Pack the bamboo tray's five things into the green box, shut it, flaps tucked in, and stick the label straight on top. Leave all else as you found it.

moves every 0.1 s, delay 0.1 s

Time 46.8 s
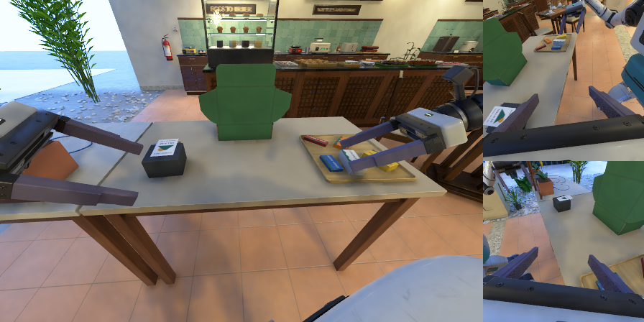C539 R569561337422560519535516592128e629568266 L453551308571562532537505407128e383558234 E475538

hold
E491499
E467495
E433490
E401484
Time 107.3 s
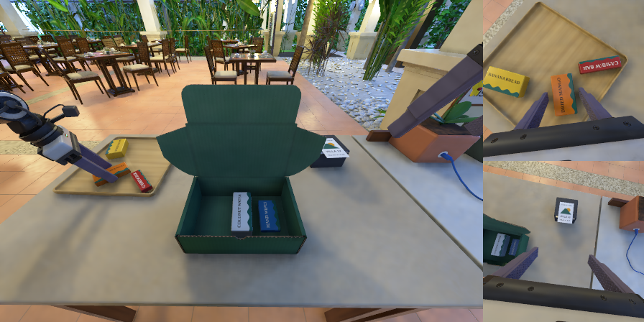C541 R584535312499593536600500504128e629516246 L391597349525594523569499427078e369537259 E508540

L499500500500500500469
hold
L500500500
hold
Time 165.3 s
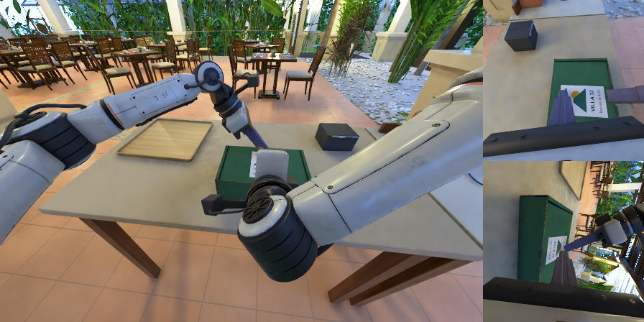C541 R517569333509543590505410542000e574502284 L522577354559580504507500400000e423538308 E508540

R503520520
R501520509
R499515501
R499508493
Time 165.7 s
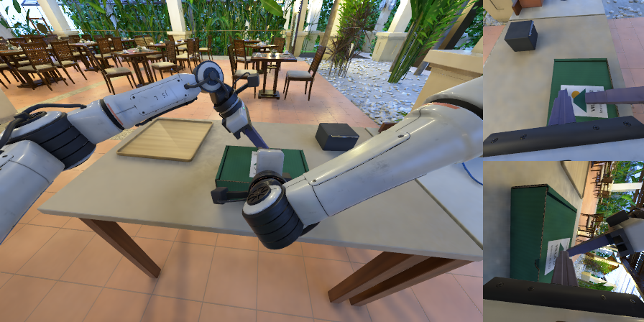C541 R518576340509543590505410542000e575507286 L522577354559580504507500400000e422537308 E508540

R499504486
R498503481
R498503480
R498503481e490498500
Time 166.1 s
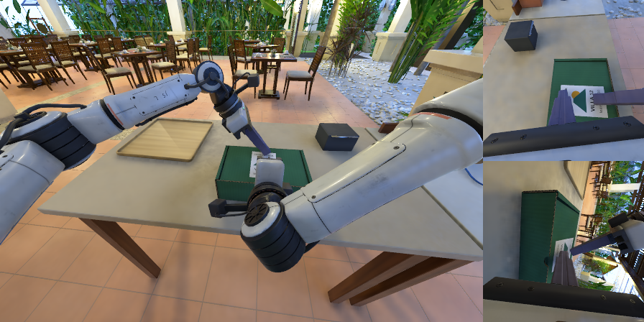C541 R517577334509541591504409541000e573508287 L522577354559580504507500400000e423537308 E508540

R498503482
R499503488
hold
hold
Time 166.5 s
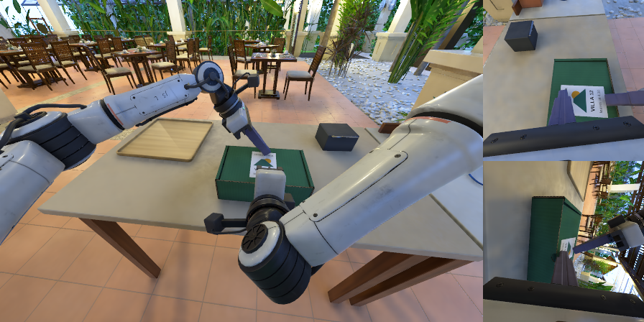C541 R517577329509542590504409541000e570507287 L522577354559580504507500400000e423538308 E508540

hold
R504488498499501500510 L495490501500500501510
R511474497499501500533 L488476501500500501533
R523466495500500500500 L477466499
R534467492500500500540 L465467499500500500540
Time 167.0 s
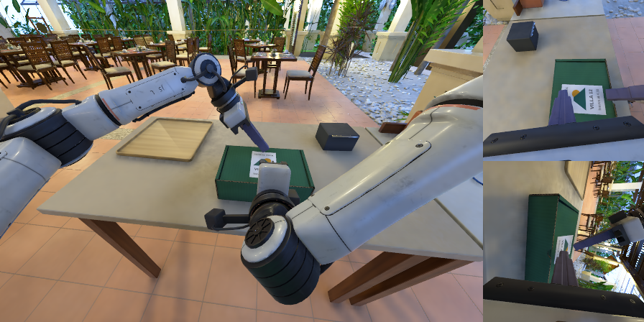C541 R519572328510543590505410542000e574504285 L520572354559581504507500400000e422535308 E508540

R539468491500500500540 L460468499500500500540
R537471491500500500530 L462470499500500500528
R522482494 L477481499
R507494499
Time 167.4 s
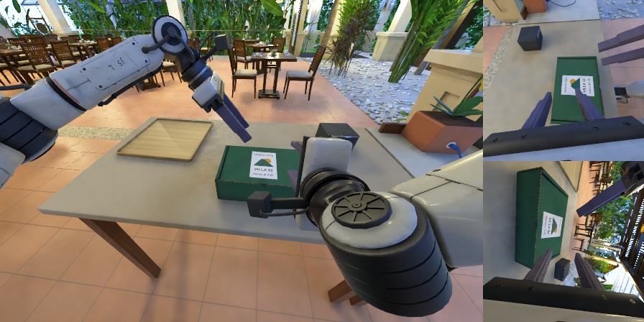C541 R535558324509543590505410542060e596497272 L504558353559581504507500400060e411530304 E508540

hold
L500501500
hold
hold
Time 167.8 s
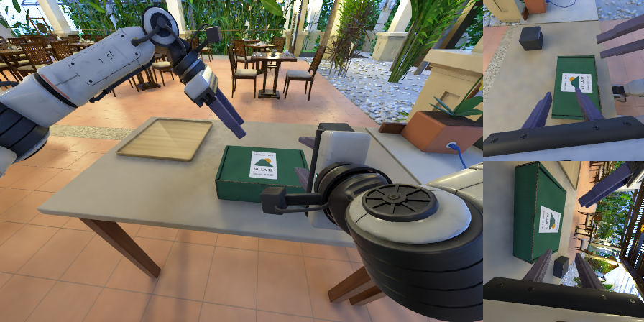C541 R536556324509543590505410542060e598496270 L502556353559581504507500400060e411530303 E508540

hold
R501501501
hold
hold
hold
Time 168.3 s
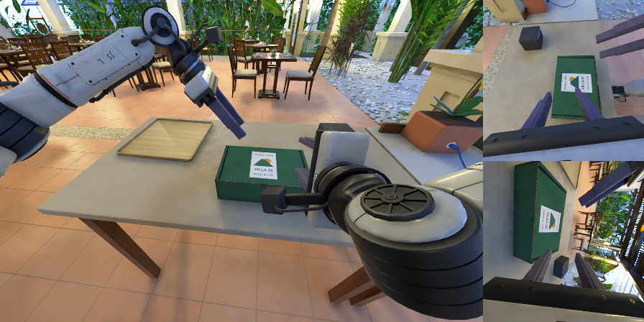C541 R537557324509543590505410542060e598496270 L502557353559581504507500400060e411530303 E508540

hold
hold
hold
hold
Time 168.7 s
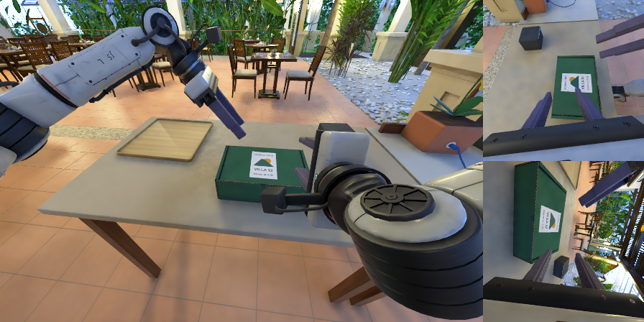C541 R537557324509543590505410542060e598496270 L502557353559581504507500400060e411530303 E508540

hold
hold
hold
hold
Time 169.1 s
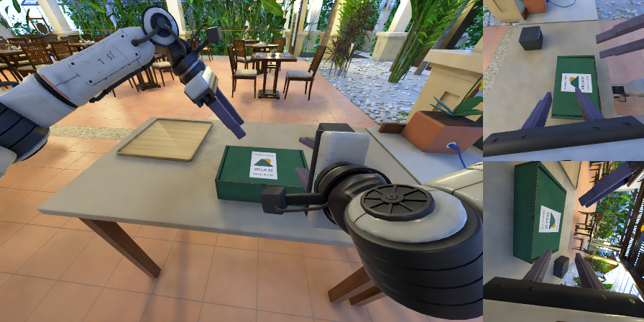C541 R537557324509543590505410542060e598496270 L502557353559581504507500400060e411530303 E508540

done
